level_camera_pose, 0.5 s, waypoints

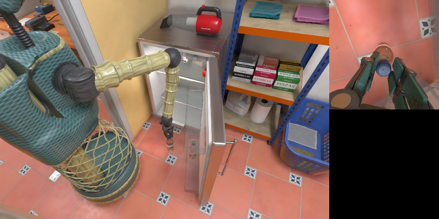R -81 1314 857, 0 100 3, 87 -1 50, 28. Camera 1541, -7 75 66, 100 9 0
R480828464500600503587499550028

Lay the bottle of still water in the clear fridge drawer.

R480828464499600503586499551059
